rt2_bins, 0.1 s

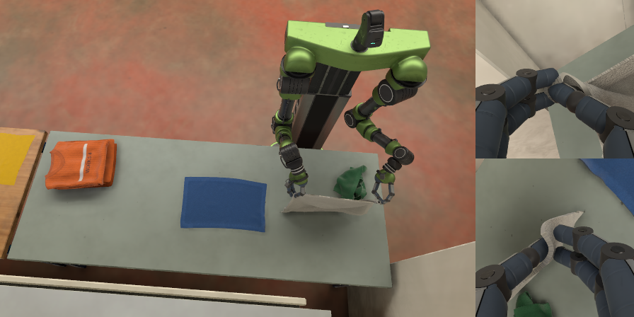R 477 -153 1089, 37 0 -93, -59 -77 -24, 0, tips 0 -10 146, 12 7 148, -12 5 148. L 474 266 1086, 94 -5 -34, -24 -80 -55, 0, tips 0 3 141, 12 -5 144, -12 -5 144. Base. Camera 986 -404 2599, -40 -2 -91, -9 100 2

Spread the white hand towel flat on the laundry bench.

0 135 128 123 128 128 128 255 128 128 128 128 128 128 128 128 128 135 128 123 128 128 128 255 128 128 128 128 128 128 128 128 128 128 128 128
